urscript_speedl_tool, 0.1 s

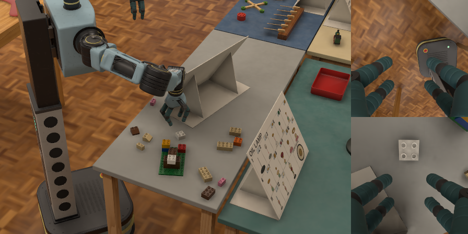R 13 1363 1752, 0 100 0, -89 0 -45, 44, tips 19 -30 131, 19 30 131, -19 30 131, -19 -30 131. L -163 1117 2221, 0 100 0, 19 0 -98, 44, tips 18 30 131, 19 -30 131, -19 -30 131, -19 30 131. Base. Camera 1429, 1 61 79, 100 -1 0

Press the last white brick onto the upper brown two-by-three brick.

speedl(in_tool([0.057, -0.005, 0.023, 0.00, 0.00, 0.00]), a=5) # right
rq_move(155) # right
set_thumb([0.000, 0.000, 0.000]) # right
set_index([0.000, 0.000, 0.000]) # right
set_middle([0.000, 0.000, 0.000]) # right
set_ring([0.000, 0.000, 0.000]) # right
speedl(in_tool([0.000, 0.000, 0.000, 0.00, 0.00, 0.00]), a=5) # left
rq_move(155) # left
set_thumb([0.000, 0.000, 0.000]) # left
set_index([0.000, 0.000, 0.000]) # left
set_middle([0.000, 0.000, 0.000]) # left
set_ring([0.000, 0.000, 0.000]) # left
set_base([0.000, 0.000, 0.00])
